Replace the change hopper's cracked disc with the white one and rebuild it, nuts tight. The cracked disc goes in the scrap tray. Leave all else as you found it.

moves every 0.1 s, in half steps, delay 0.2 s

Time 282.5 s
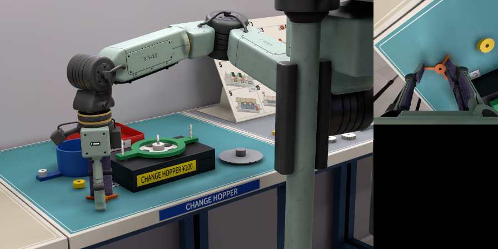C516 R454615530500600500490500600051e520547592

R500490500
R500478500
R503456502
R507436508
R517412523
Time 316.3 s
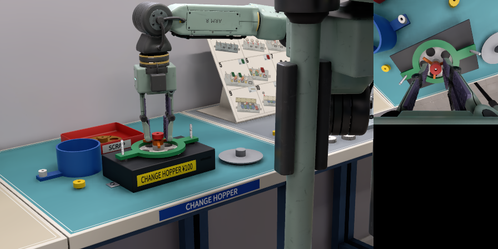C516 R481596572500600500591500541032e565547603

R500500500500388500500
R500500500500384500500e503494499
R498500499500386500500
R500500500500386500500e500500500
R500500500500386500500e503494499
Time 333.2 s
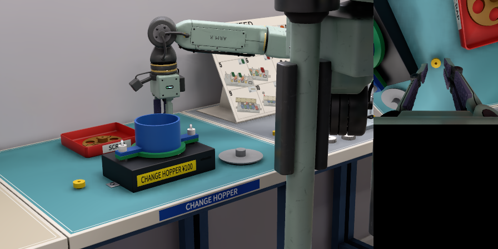C516 R484608611500600500468500595036e573558605

R498530499502500501463
R498520499
hold
hold
hold
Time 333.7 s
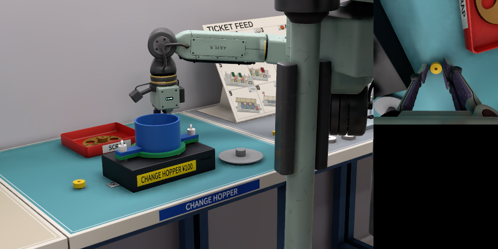C516 R483614611500600500468500595028e573561605

hold
hold
hold
R500498500
R500490500
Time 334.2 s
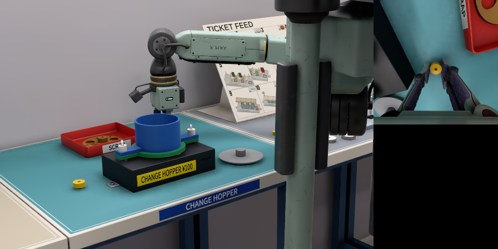C516 R483614611500600500468500595024e573561605

R500480500500496500500
R500466500500474500500
R502452497500448500500
R506432490498422499500
R513418482499406497500e505446491
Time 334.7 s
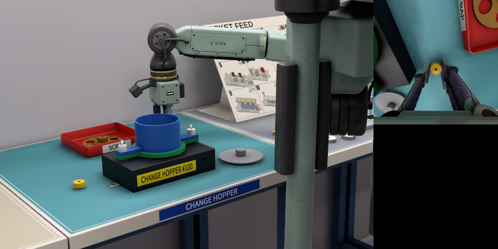C516 R483609611500600500455499590023e573558605

R518414469501400498500e516426484
R526416455500394500500e523430481
R534428441498394499500e528456484
R539442432498394499500e532464484
R540464431498396499500e529484489
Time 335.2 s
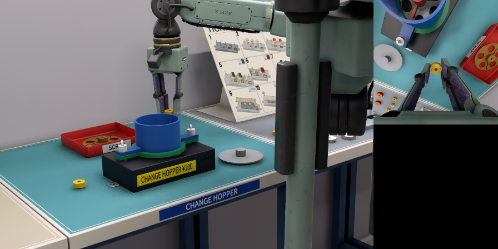C516 R488587602500600501402499520023e578543601

R538484434499396497500e529496494
R531518451499396497500e524510498
R519542467498398499500e522512499
R510548483498412499500e515518502
R504536493500434500500
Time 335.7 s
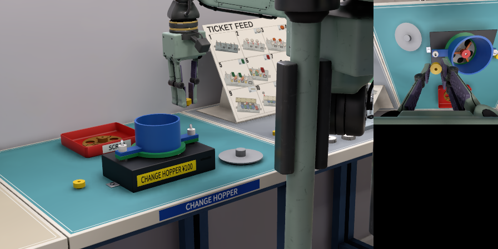C516 R498583586500600501429500429023e586542599

R501518498500464500500
hold
hold
R499504502500472500500
R501508503500444500500
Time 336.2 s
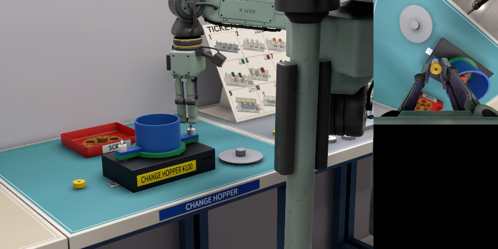C516 R499589585500600500463500407023e586545600

R501510503500444500500
R502508501500458500500
R500508500500476500500
R500508500
R500508500
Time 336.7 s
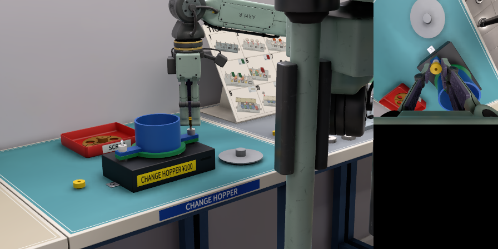C516 R499591585500600500502500400023e585552602

R500508500500510500500
R500506500500550500500
R500504500500594500500
R500504500500614500500e512456486
R498504499500620500500
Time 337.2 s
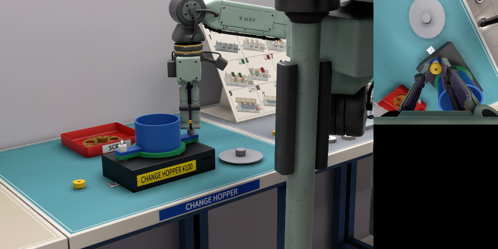C516 R499593585500600500478500402023e586549601

R498504499500622500500
R498504499500620500500
R498504499500622500500e504470489
R498504499500620500500e501484494
R498504499500620500500e500500500
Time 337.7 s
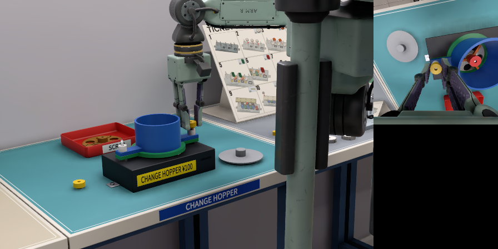C516 R499593585500600500403500476023e588537597

R498504499500618500500e497502501
R498504499500620500500e499504502
R497504501500620500500e498496499
R497504501500618500500e500498500
R497504501500620500500e499504502
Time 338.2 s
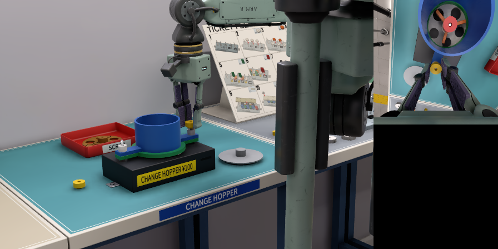C516 R499593585500600500436500577023e588537596

R497504501500622500500e500500500
R497504501500620500500e498506503
R497504501500622500500e500496500
R499504502500620500500e502502501
R499504502500622500500e501498498
